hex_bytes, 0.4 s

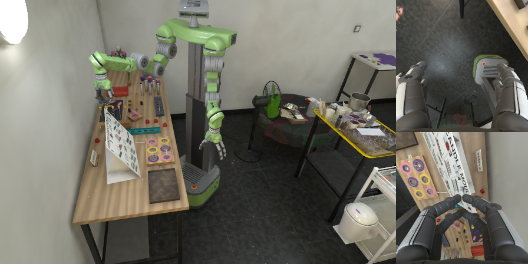R -512 749 1312, 0 100 1, -100 0 -1, 0, tips 18 -8 147, 18 8 146, -18 7 146, -18 -7 146. L 121 979 1162, 0 100 0, -81 0 59, 126, tips 18 74 147, 18 -74 147, -18 -74 147, -18 74 147. Base. Camera 1122, 2 58 81, 100 -4 0

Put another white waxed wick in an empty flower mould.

994478A95800800800FFF8008008008008008008008008008008008007FF7FA802800800800000800800800800800800800800800800800800800800800
